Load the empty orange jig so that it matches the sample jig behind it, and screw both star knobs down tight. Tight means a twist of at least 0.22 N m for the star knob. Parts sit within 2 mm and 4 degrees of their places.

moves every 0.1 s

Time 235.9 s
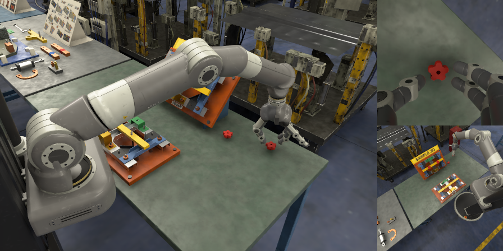C536 R586686480510600499598490483045t500463675i530531677m500531678r470620661e506579426

R499513500t500500501i500505501m500505501r500505496
R499514500r500505496
R500511500
R500508500t500498500
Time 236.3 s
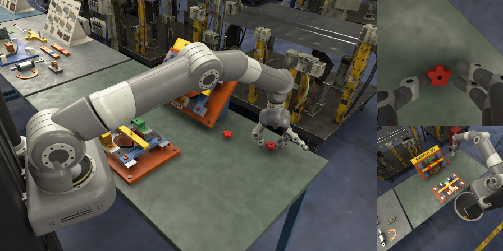C536 R586692480510600498598490483048t500463676i530535678m500535678r470624657e507583426

R500505500t500505500i500496500m500495500r500501499
hold
Rt500505500i500495500m500495500
Rt500505500i500496500m500495500
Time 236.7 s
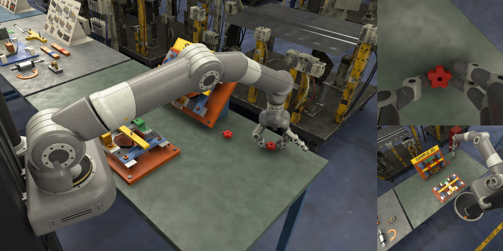C536 R586693480510600499598490483039t500468676i530530678m500530678r470625657e507583426

R500500500t500505500i500496500m500495500
Rt500505500i500496500m500495500
Rt500505500i500496500m500495500
Rt500505500i500496500m500495500
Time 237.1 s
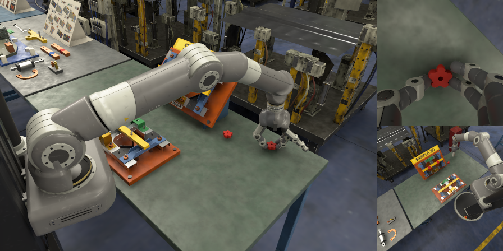C536 R586693480510600499598490483029t500472676i530525678m500525679r470625657e507583427

Rt500500499i500496501m500500499
Rt500499499i500496500m500500499
Ri500495500
Ri500494500
